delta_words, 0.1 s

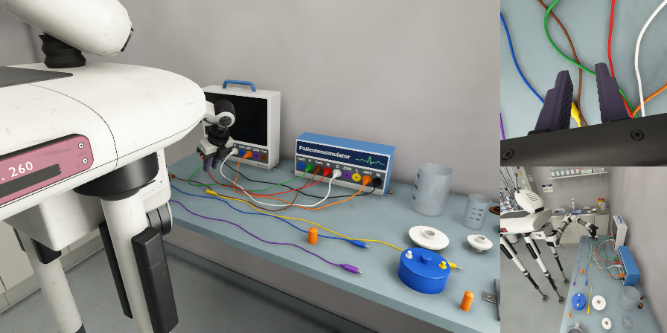R -146 456 995, -29 91 31, 73 0 68, 24. Base. Camera 535, -1 42 91, 100 2 0

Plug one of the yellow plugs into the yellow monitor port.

R right 8 down 17 near 32 ccw 9 B500500500
